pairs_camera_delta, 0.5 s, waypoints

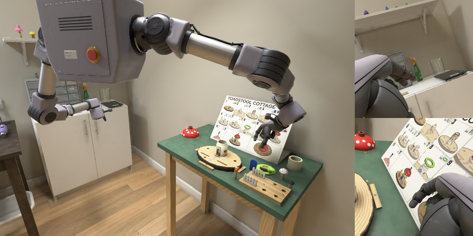R 399 118 921, -31 90 31, 9 -30 95, 39, tips 15 9 124, 24 83 125, 5 43 74, -11 40 66, -27 38 59. L -550 -34 1384, -7 43 90, 50 79 -34, 96, tips 15 12 123, 26 -105 124, 5 -106 125, -16 -106 122, -40 -102 103. Base. Camera 528, 1 -95 -33

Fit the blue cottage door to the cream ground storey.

R: position x=-3 y=+2 z=+0 rotation rx=+0.0 ry=+0.0 rz=+0.1 grip=-1 thumb thumb_x=+0 thumb_y=+0 thumb_z=+0 index index_x=+0 index_y=+0 index_z=+0 middle middle_x=+0 middle_y=+0 middle_z=-1 ring ring_x=+0 ring_y=+0 ring_z=+0 little little_x=+0 little_y=+0 little_z=-1 | L: position x=-3 y=+0 z=-1 rotation rx=+0.0 ry=+0.0 rz=+0.1 | base forward=-1 left=+2 turn_left=+0.0
